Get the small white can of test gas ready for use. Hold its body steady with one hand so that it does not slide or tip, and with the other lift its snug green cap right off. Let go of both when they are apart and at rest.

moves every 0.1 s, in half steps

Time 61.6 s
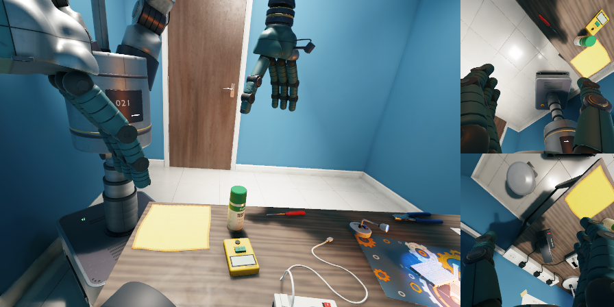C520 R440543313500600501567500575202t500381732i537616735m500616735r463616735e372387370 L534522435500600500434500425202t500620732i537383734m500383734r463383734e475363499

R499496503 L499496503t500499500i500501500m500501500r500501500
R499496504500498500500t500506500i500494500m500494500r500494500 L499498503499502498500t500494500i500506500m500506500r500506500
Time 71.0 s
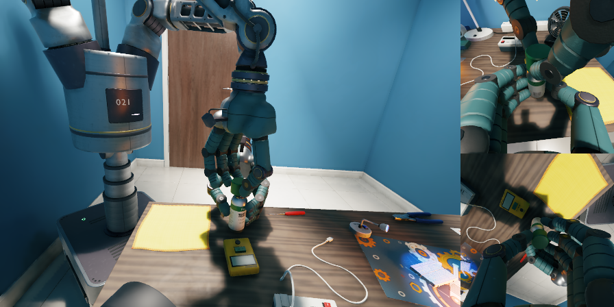C520 R511567374500600500431500573035t500475734i537549734m500538735r463529734e418418386 L513591379497541409400501503040t500533731i537470734m500466734r463470734e509449492

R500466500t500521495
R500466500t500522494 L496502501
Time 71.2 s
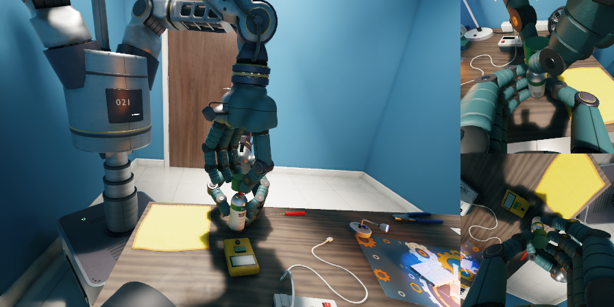C520 R511564374500600500431501573035t500474735i537549734m500537735r463529734e417416386 L513591379497541409400501503040t500533731i537470734m500466734r463470734e509449492

R498470501t500526491 L496500501
R498476501t500529488 L498498501
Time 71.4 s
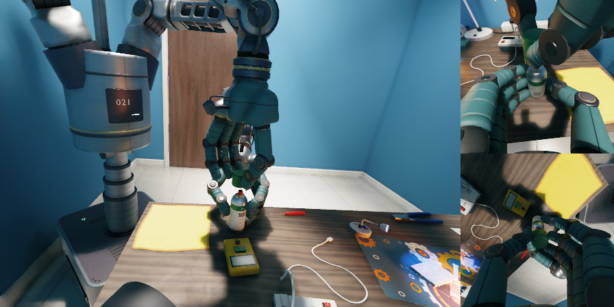C520 R511561374500600500431500573035t500474736i537549734m500538735r463529734e416414386 L513591379497541409400500503040t500533731i537470734m500466734r463470734e509448492

R496484501
R496492501
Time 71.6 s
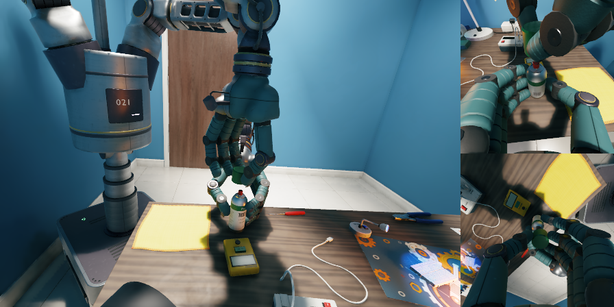C520 R511559374500600500431500573035t500476735i537549734m500539736r463530734e416413386 L513591379497541409400500503040t500533731i537470734m500466734r463470734e509448492

hold
Lt500476492i500515495m500514496
hold
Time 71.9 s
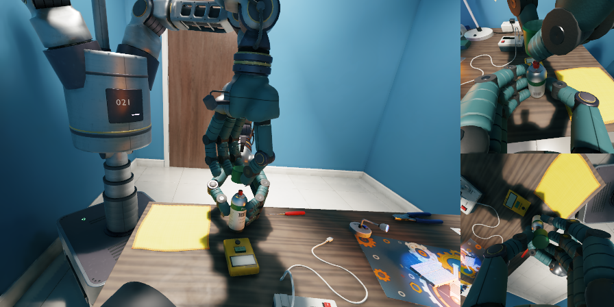C520 R511559374500600500431500573035t500476735i537549734m500540736r463531734e416413386 L513591379497541409400500503040t500533731i537470734m500466734r463470734e509448492

hold
R494496496
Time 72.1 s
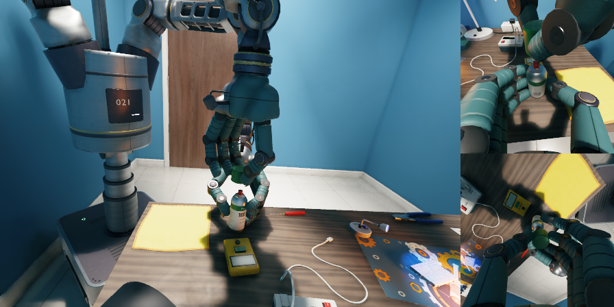C520 R511559374500600500431500573035t500476735i537549734m500540736r463531734e416413386 L513591379497541409400500503040t500534731i537470734m500466734r463470734e509448492

R488496489
R473496471
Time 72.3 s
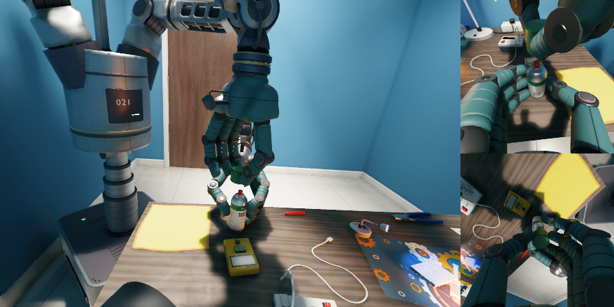C520 R510559373500600500431500573035t500476735i537549734m500540736r463531734e415413386 L513591379497541409400500503040t500534731i537470734m500466734r463470734e509448492

R458498453 L496498499
R443500435 L496498499
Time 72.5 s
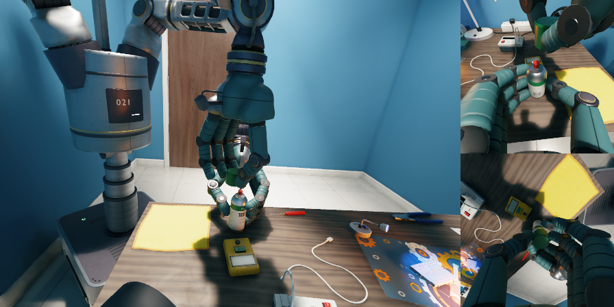C520 R506559368500600499431501573035t500476735i537549734m500540736r463531734e412412383 L513591379497541409400500503040t500534731i537470734m500466734r463470734e509448492

R435502423
R430508421
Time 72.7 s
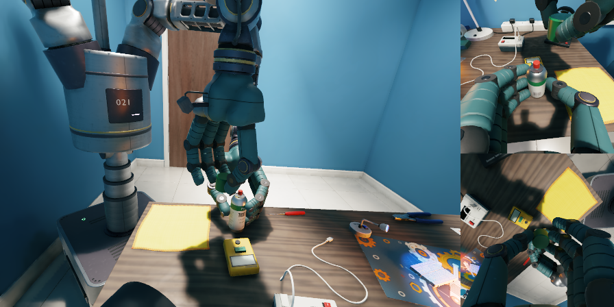C520 R500560360500600499431501572035t500477735i537549734m500540736r463531734e407411379 L513591379497541409400500503040t500534731i537470734m500466734r463470734e509448492

R432518420502502499500
R437536429
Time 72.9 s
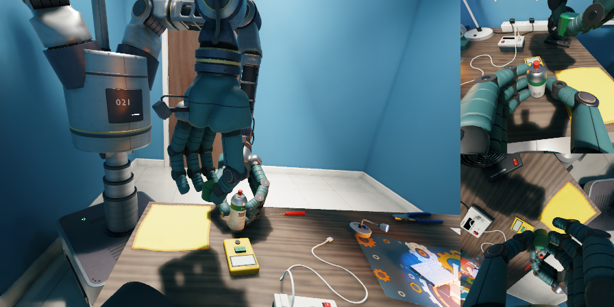C520 R492562351501600500431500573035t500477735i537549734m500540736r463531734e401411374 L513591379497541409400500503040t500534731i537471734m500466734r463470734e509448492

R444556437501500502500 L498498501
R461574454
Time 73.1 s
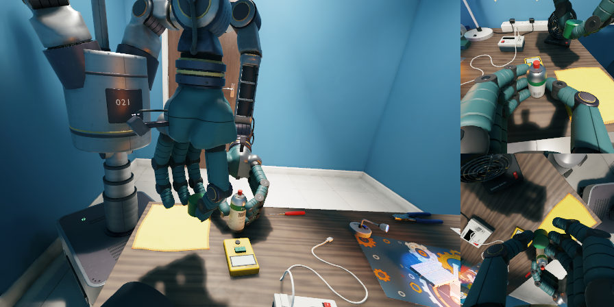C520 R486568344500600501431499573035t500477735i537549734m500540736r463530734e398416370 L513591379497541409400500503040t500534731i537471734m500466734r463470734e509448492

R475586471
R485588486
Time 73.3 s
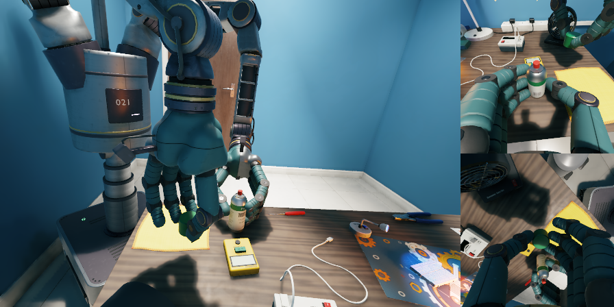C520 R483578340499600502431498573035t500477735i537549734m500540736r463530734e398423368 L513591379497541409400500503040t500534731i537470734m500466734r463470734e509448492

R492580494
R497564499
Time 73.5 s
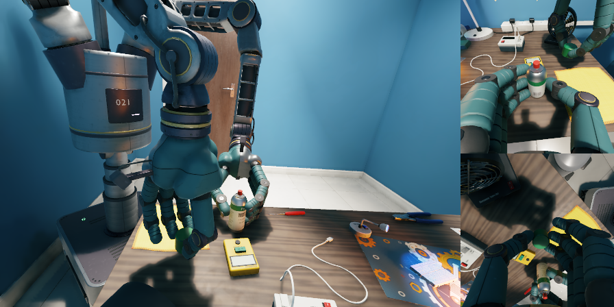C520 R482587339499600502432498573035t500477735i537549734m500540736r463530734e400430368 L513591379497541409400500503040t500534731i537470734m500466734r463470734e509448492

R500552500495500498500
R501536502
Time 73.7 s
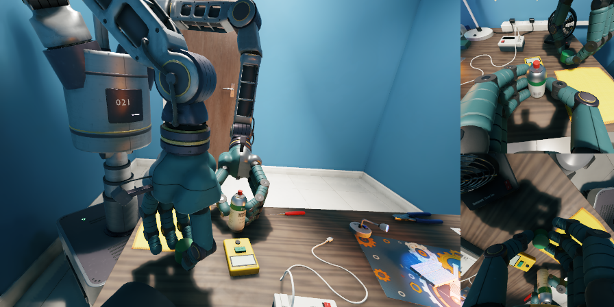C520 R482593339499600501432499573035t500477735i537549734m500540736r463530734e401435368 L513591379497541409400500503040t500534731i537471734m500466734r463470734e509448492

R499522503
R500508500
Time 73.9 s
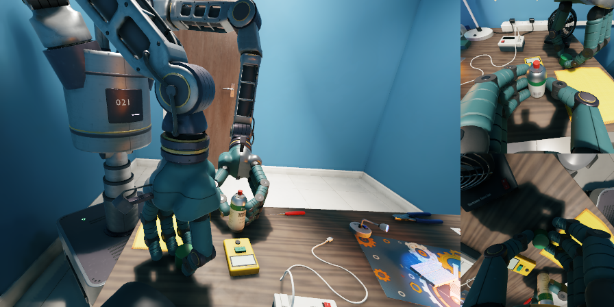C520 R482597339500600500432500573035t500477735i537549734m500540736r463530734e402437368 L513591379497541409400500503040t500534731i537471734m500466734r463470734e509448492

R499504503
hold
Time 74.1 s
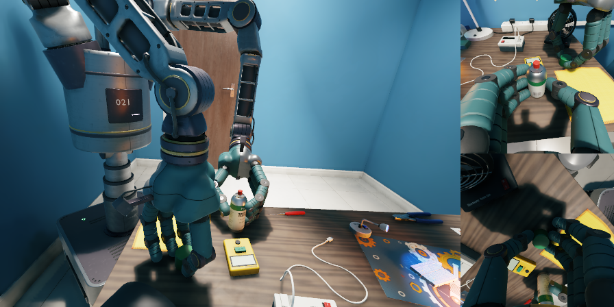C520 R482597339500600500432500573035t500477734i537549734m500540736r463531734e402437368 L513591379497541409400500503040t500534731i537471734m500466734r463470734e509448492

hold
R499498503t500504499m500489498r500491498 Lt500488496i500508497m500507498r500507498
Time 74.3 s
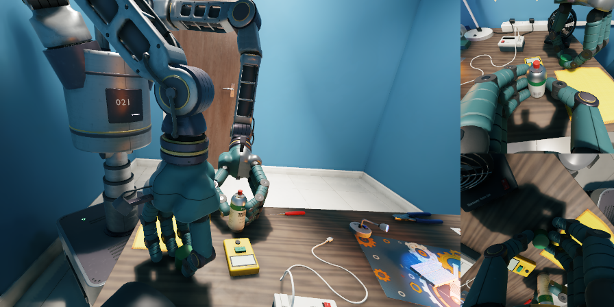C520 R482597339500600500432500573035t500477734i537549734m500540736r463531734e402437368 L513591379497541409400500503040t500534731i537470734m500466734r463470734e509448492

Rt500501500m500499500r500499500 Lt500499500i500501500m500501500r500501500
Rt500499500i500501500m500501500r500501500 Lt500501500i500499500m500499500r500499500
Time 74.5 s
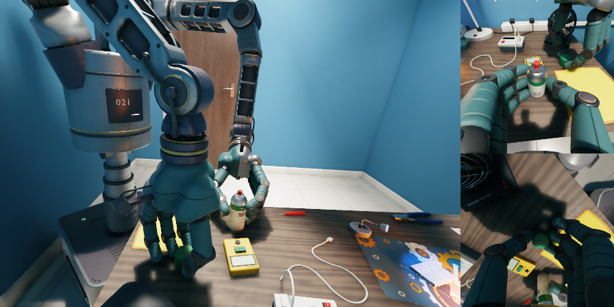C520 R482597339500600500432500573038t500475735i537549734m500541736r463531735e402437368 L513591379497541409400500503042t500535731i537470735m500465734r463469734e509448492

Rt500500499i500502500m500502500r500502500 L497496503t500501500i500498500m500498500r500498500
R499496503t500499499i500503500m500502500r500502500 Lt500501500i500498500m500498500r500498500
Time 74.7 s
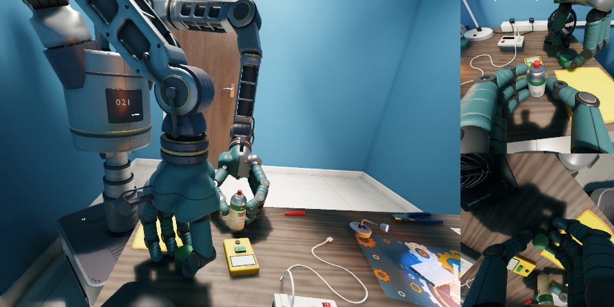C520 R482597339500600500432500573040t500474735i537550734m500543736r463533735e402437368 L513591379497541409400500503044t500536731i537468735m500464734r463467734e509448492

R499494503t500498499i500504500m500502500r500503500 L499496504t500502500i500498500m500497500r500497500
R499490503t500490498i500509500m500507499r500509500 L498494507t500509500i500489500m500492500r500490500e499506496
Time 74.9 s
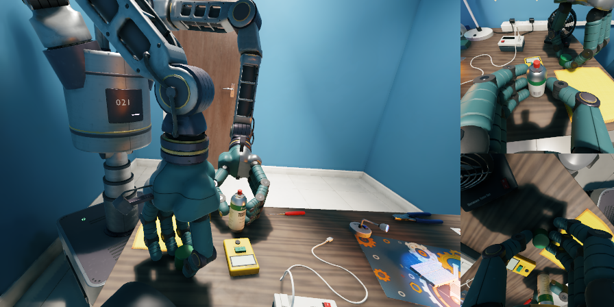C520 R482597339500600500432500573043t500473734i537552734m500544736r463535735e402436368 L513591379497541409400500503047t500537731i537467735m500462734r463466734e509448492

R499482503t500479497i500513500m500511498r500515499 L498490513t500515500i500484500m500487500r500485500e499498498
R498464501t500476498i500517501m500514499r500516500 L499482528t500517500i500482500m500484500r500483500e505488509
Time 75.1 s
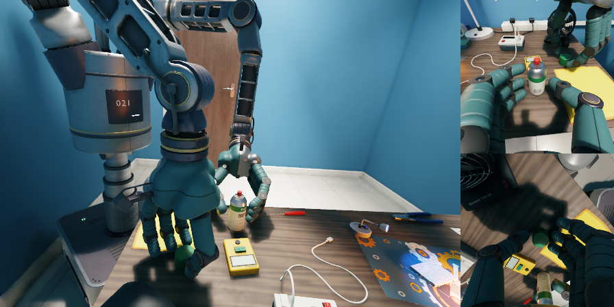C520 R482595339500600500432500573062t500461733i537561734m500551735r463545734e401435368 L513590381497541409400500503065t500547732i537455735m500453734r463455734e509447492

R500442500t500478499i500518500m500515499r500516500 L502470542m500490500
R498424501t500484500i500514500m500512500r500512500 L501462557m500496500
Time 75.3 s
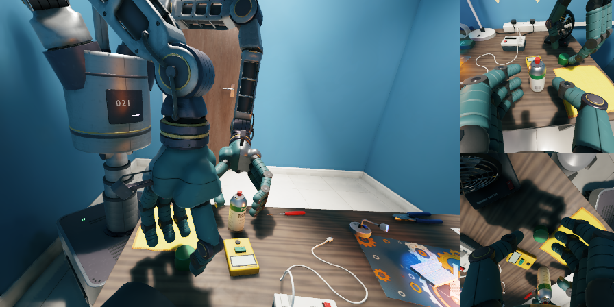C520 R483588339501600499432501573085t500447732i537573735m500560734r463554735e400431368 L513586386498541409400501503079t500554732i537448735m500447734r463448734e510444495

R496414501t500491500i500507500m500506500r500506500 L500456566
R495410498i500501500m500501500r500501500 L500452568
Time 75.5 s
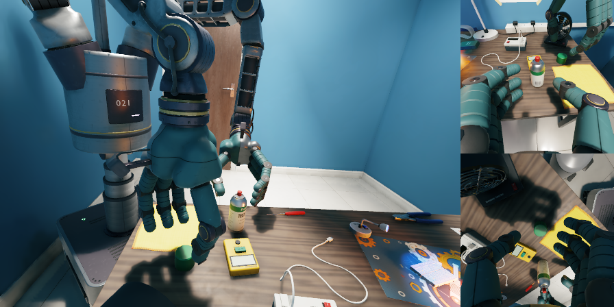C520 R482578339501600499432501573093t500442732i537577735m500564735r463558735e398424368 L513582394498541409400501502080t500555731i537447735m500447734r463447734e511439499

R494410496i500497500m500498500r500499500 L502448565
R490412491i500496500m500496500 L501444563
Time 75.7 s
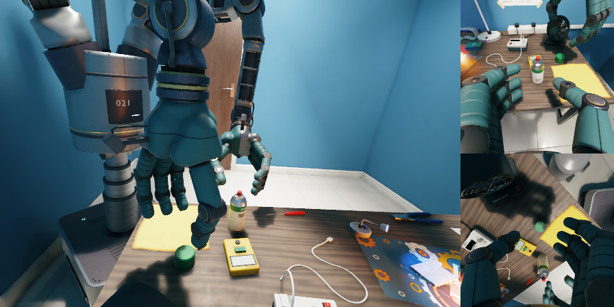C520 R482569338501600499431501573093t500442732i537575735m500563735r463557735e396417369 L514576401498541409400501502081t500555731i537447735m500447734r463447734e512433504

R487414488i500495500m500495500r500499500 L500442559
R483422483i500495500m500495500 L500444553e500454532
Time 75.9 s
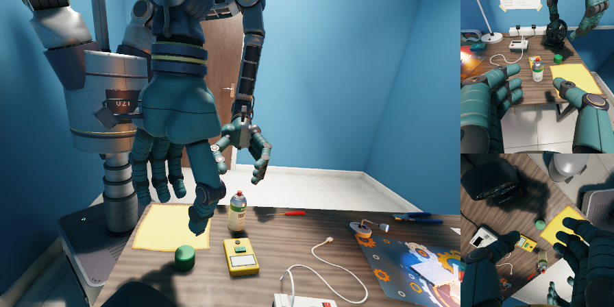C520 R480560336501600499431501573090t500441732i537572735m500560735r463557735e393411369 L514570408498541409400501502081t500555731i537447735m500447734r463447734e513426509

R480436479i500495500m500495500 L501452544e498464520
R484458484i500496500 L499466528e499478515
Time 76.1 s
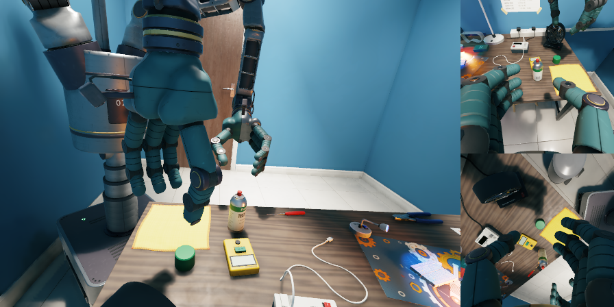C520 R478554334501600499431501573087t500441732i537569735m500557735r463557735e390407368 L514565412498541409400501502081t500555731i537447735m500447734r463447734e513421511

R490478491i500496500m500498500 L500480513e501494508
R495494498i500495500 L499492504
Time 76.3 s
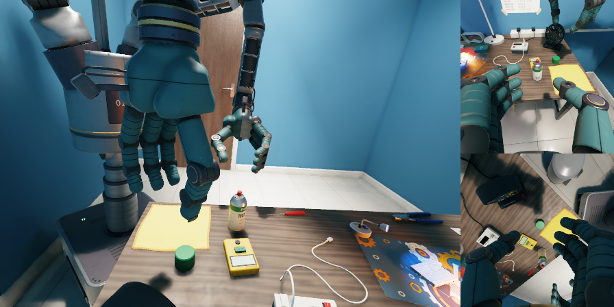C520 R478552333500600499431501573087t500441732i537567735m500556735r463557735e388406368 L514564413498541409400500503081t500555731i537447735m500447734r463447734e512419513

Ri500495500
Ri500495500
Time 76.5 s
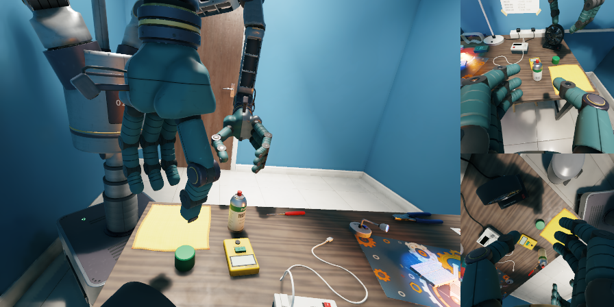C520 R478553333500600500431500573087t500441732i537564735m500556735r463557735e389406368 L514564413497541409400500503081t500555731i537447735m500447734r463447734e512419513

Ri500495500
Ri500495500
Ri500495500
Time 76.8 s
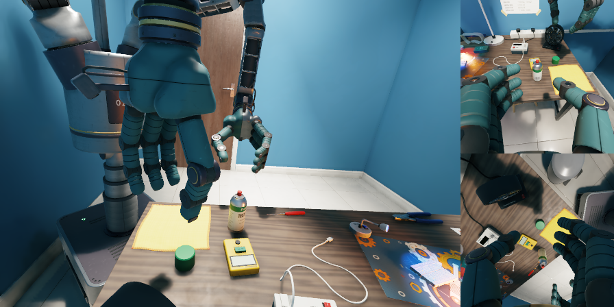C520 R478552333500600500431500573087t500441732i537560735m500556735r463557735e389406368 L514564413497541409400500503081t500555731i537447735m500447734r463447734e513419513

Ri500496500
hold
